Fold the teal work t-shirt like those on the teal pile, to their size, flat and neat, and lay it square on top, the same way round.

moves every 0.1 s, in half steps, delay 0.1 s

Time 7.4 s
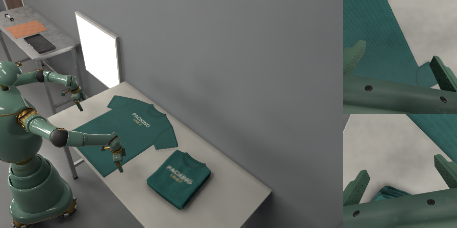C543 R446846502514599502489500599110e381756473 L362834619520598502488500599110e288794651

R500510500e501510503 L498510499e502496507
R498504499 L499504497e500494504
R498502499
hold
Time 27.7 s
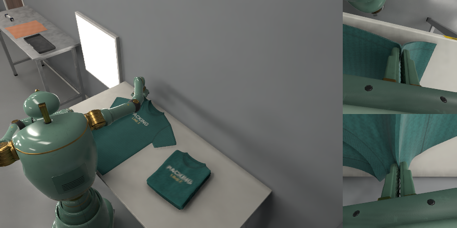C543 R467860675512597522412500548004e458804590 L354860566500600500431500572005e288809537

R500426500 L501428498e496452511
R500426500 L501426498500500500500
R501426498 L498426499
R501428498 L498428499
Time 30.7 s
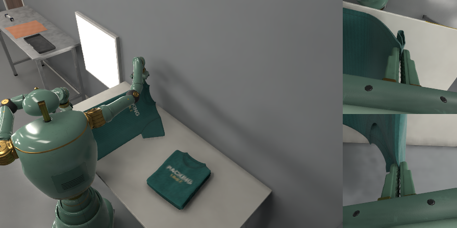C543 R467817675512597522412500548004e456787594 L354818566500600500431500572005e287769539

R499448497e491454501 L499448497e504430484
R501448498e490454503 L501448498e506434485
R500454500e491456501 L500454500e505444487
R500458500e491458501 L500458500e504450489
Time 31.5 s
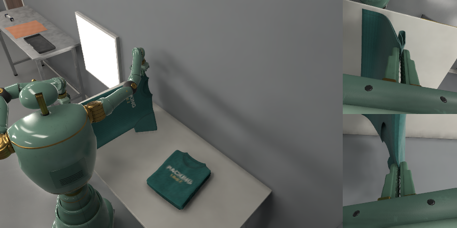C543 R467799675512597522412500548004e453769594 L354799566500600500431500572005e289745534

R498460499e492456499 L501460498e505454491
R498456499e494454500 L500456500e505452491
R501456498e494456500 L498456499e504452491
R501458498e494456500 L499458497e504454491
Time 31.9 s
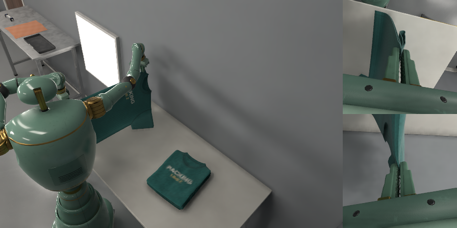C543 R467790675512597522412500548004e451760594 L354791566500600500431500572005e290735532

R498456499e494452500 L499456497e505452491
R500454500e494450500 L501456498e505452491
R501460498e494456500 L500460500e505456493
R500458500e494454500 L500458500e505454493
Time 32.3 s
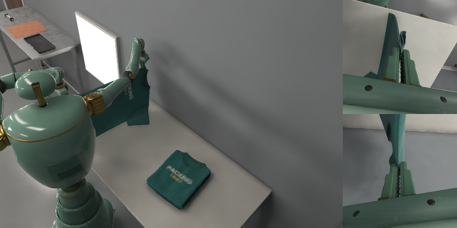C543 R467782675512597522412500548004e450750594 L354782566500600500431500572005e291725530

R498458499e494454500 L499456497e503454493
R501452498e494450500 L499454497e503450493
R501450498e494448500 L499452497e505448493
R500454500e494450500 L500454500e505452493
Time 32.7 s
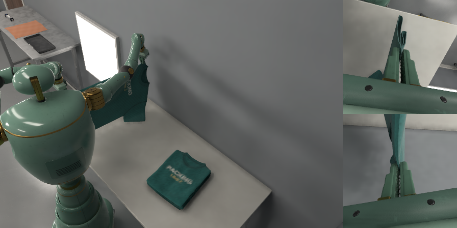C543 R467773675512597522412500548004e449741594 L354773566500600500430500572005e292715529

R498462499e494456500 L501462498e504458495
R500460500e494454500 L498460499e501456496
R500452500e494448500 L499454497e502450494
R499450497e494448500 L499452497e504450495
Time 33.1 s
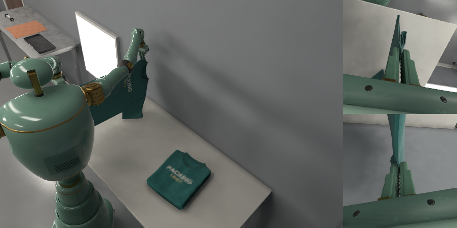C543 R467764675512597522412500548004e447731594 L354764566500600500431500572005e292706528

R499450497e494448500 L501450498e504448495
R501452498e494446500 L500450500e504448495
R500452500e496446500 L500452500e503448497
R500452500e496448500 L499452497e501450496
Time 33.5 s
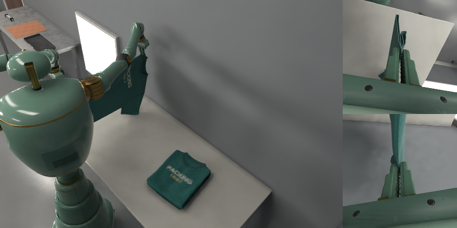C543 R467754675512597522412500548004e446720594 L354754566500600500431500572005e293695527

R499450497e496448500 L499452497e501450496
R499450497500500500500e496448500 L499452497e501450496
R499452497e495450502 L498454499e503450497
R500456500e495454502 L500456500e503452497
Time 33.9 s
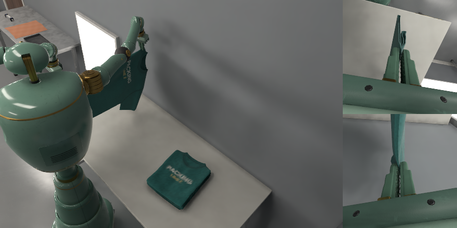C543 R467744675512597522412500548004e445709594 L354745566500600500430500572005e293685526

R500462500e496460500 L501462498e503458499
R501470498e498466499 L501470498e500462500
R501476498e498474499 L499476497e500470500
R501484498 L499484497e502482501
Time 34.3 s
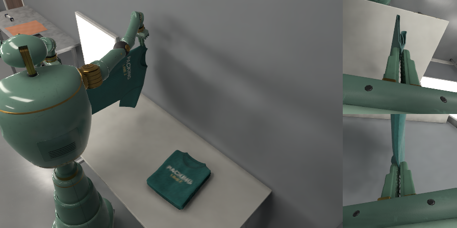C543 R467737675512597522412500548004e444700594 L354737566500600500431500572005e294675526

Le499490497
hold
hold
hold
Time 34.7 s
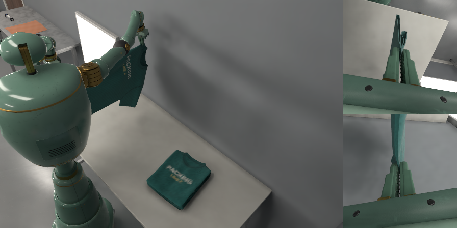C543 R467736675512597522412500548004e444699594 L354736566500600500430500572005e294673526

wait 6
R496498499 L496498499
R492498499 L492498499
R486496499502500501500 L483500500501500503500
R479496498503500503500 L476500501503502503500
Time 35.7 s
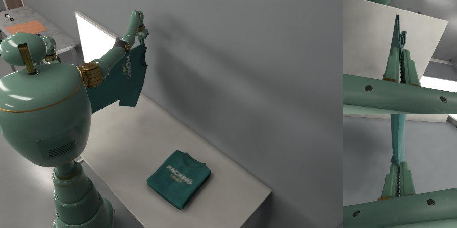C543 R466736675512597522412500548004e444699594 L353736566500600500430500572005e293673525

R471496497505502504500 L466498504505502504500
R464496499507502505500 L458498503507500505500
R455494500507502505500 L449500504507500505500
R449494499508502507500 L442500505508502507500
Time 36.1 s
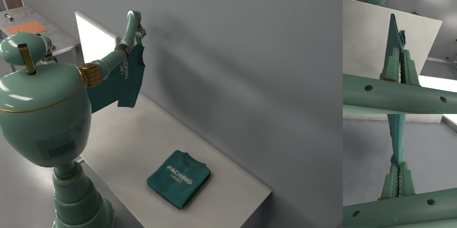C543 R461736675510596525413496549004e445705593 L347736567497600504431496572005e289672524

R442494499508502507500 L435500507508502507500
R439496498510502508500 L428498508510502508500
R432496499512502509500 L422498508510502508500
R428494498511502511500 L415500510511502511500
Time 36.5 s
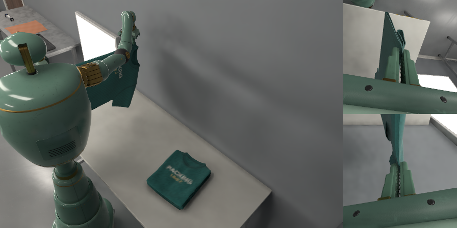C543 R449735675506595531414489550004e444712592 L334737569493599510432488573005e280672520

R421494499511502511500 L410500510513502511500
R416494500513502511500 L406498510513502511500
R410494499515504512500 L401498511513504511500
R409494497515504512500 L397498511513504511500
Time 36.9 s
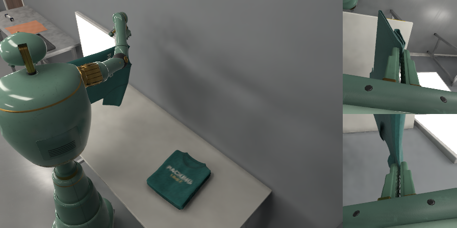C543 R433734675499592539416479550004e440719591 L315737571486597518435477572005e269673513

R406494498515504512500 L392498512514502514500
R404494499515502512500 L390498513516502515500
R402496498515502512500 L390498513516502513500
R402496498515502512500 L389496515515504512500
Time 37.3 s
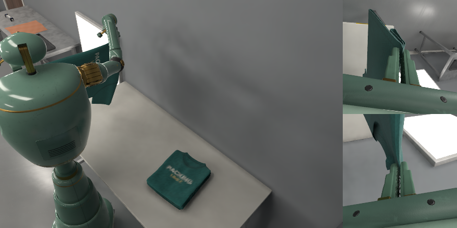C543 R414733675493587548420467549004e434725591 L293737574478593528439464571005e258677504

R402496498516504513500 L387494514514504514500
R402496498516504513500 L388496512516502515500
R402496498515502512500 L390496513516502513500
R404496499515502512500 L392494514516502513500
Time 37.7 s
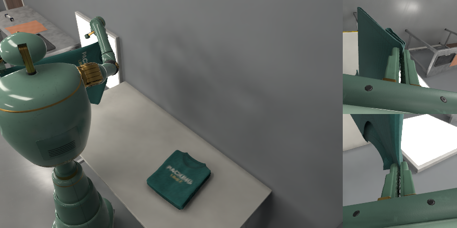C543 R393733674487581557424455547004e426730590 L270736577471588538445452568005e250683493

R406498498515504512500 L392494514515504512500
R408498499516504513500 L396494513515504512500
R413496498515502510500 L401494513515502512500
R415496497515502510500 L405492512515502512500
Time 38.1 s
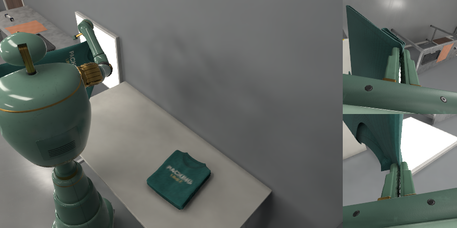C543 R373733674482573565430444544004e417733589 L248736580466581548451441564005e245688485

R422498497513502510500 L410492510515502510500
R426500497513502511500 L415492510513502510500
R430500498512502509500 L421494510512502509500
R434498498512502509500 L427494510512504509500
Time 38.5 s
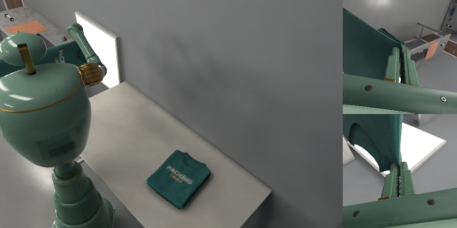C543 R356733674478566572435435539004e409735588 L229735583461573556457432559005e242692480

R441498498510502508500 L434494509512502509500
R449498497510502508500 L441492507510502508500
R456498498509502505500 L450494506509502505500
R462500498507502505500 L459494506507502505500
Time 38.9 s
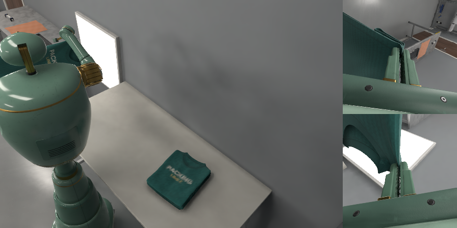C543 R344733674476559577439429535004e402735587 L214734585458567561462426555005e242695479

R470498499505502504500 L466494504507500505500
R477500499505500504500 L474496505505500504500
R486498499 L482498502503500503500
R492498499 L491498501
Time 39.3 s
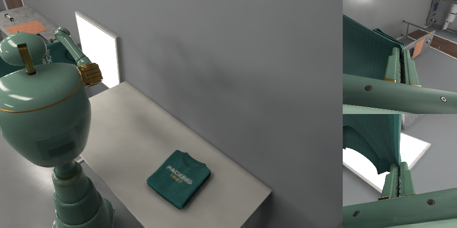C543 R336733674475555579442426533004e398734586 L207733586457563564465422552005e242696479

R496498499502500501500 L496496499502500501500
hold
hold
hold
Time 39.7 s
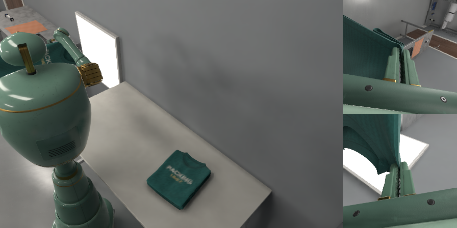C543 R335733674474554580442425532004e397734585 L205733586456562565465422552005e242696479

hold
R503498499
R503496499
hold
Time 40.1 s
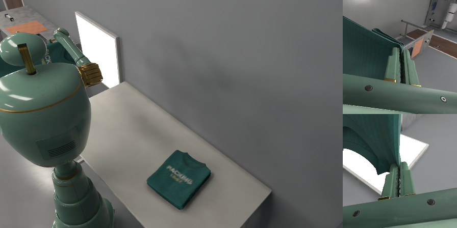C543 R335733674474554580442425532004e397734586 L205733586456562565465422552005e242696479

R503498499
R503498499
hold
hold
hold
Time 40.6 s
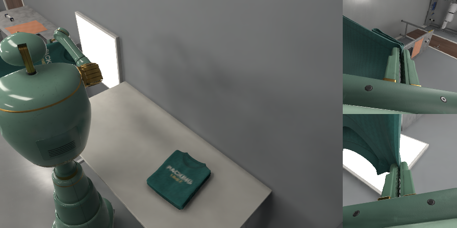C543 R335733674474554580442425532004e397734586 L205733586456562565465422552005e242696479

B501501496
B502502489
L501498498 B504504481
B506506474
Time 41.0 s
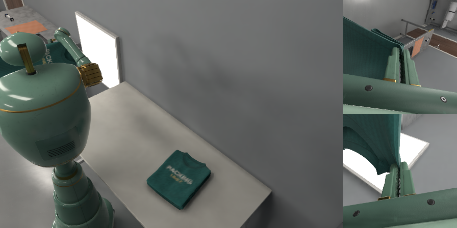C543 R337733674475554580443425533004e398734585 L206733588457562566466422552005e242696481

B507507467
B509508460
B511510453
B512511446
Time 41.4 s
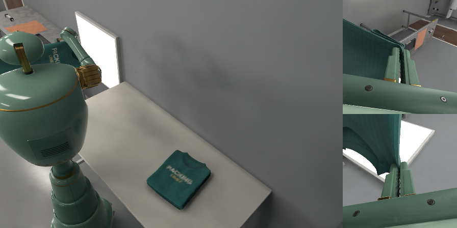C543 R351733677483554582446425538004e403734583 L212733604463562569471422555005e238696493

B513512440
B514514435
B516515430
B517515425
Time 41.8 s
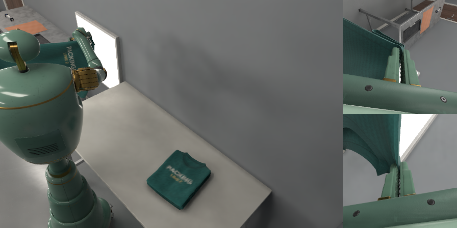C543 R377733680497554584453425547004e412734578 L228733630475562574480422559005e234696517

B518516422
B519517419
B520517415
B520517414
